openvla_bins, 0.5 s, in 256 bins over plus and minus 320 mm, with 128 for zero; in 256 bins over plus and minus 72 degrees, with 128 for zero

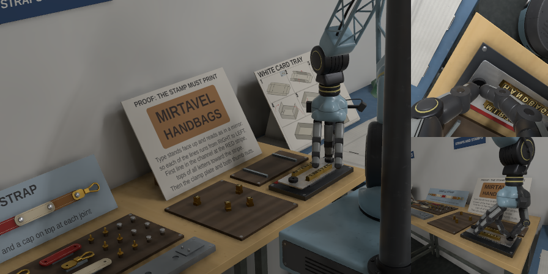R 358 42 1983, 6 93 35, -22 35 -91, 0, tips 0 -13 176, 30 126 155, 0 10 177, -30 126 155. Base. Camera 809, -6 -93 -35

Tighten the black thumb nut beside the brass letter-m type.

128 129 128 132 192 152 4 128 127 128 128 128 128 128 129 129 128 128 128 128 128 128
